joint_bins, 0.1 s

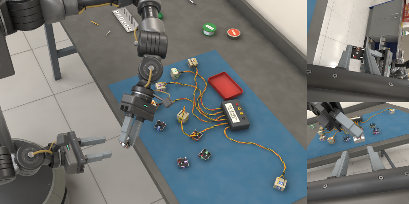R joints 68 -7 -86 77 -15 -3 -112, 490 323 79, 7 97 -23, 100 -7 0, 43. L joints 105 88 -115 117 -26 13 -41, 501 390 88, 57 -62 -54, -1 -66 75, 28. Torso joints 653. Camera 1160 91 1061, -58 33 -75, 46 89 4

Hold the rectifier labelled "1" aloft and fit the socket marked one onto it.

128 128 128 128 128 128 128 99 126 129 127 128 132 130 128 1 128
